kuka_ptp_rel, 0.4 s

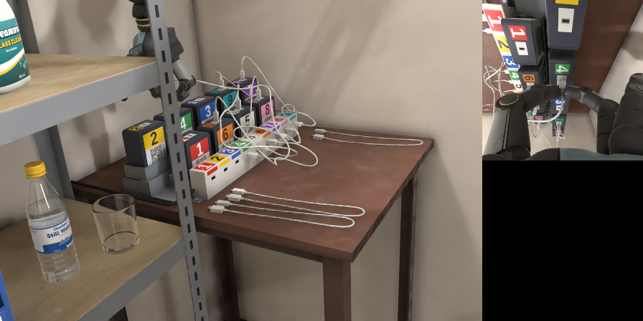R joints 29 77 40 71 112 -56 -142, 870 -152 183, 2 -21 -98, 99 -10 5, 4, tips 0 -15 158, 30 121 161, 0 12 161, -30 123 159. Torso joints 821. Base. Camera 191 822 484, 43 -82 -37, -90 -43 -9

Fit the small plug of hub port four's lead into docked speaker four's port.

PTP_REL {A1 -0.05, A2 0.39, A3 -0.11, A4 -0.24, A5 -0.16, A6 0.18, A7 0.01}
GRIP(0.0)
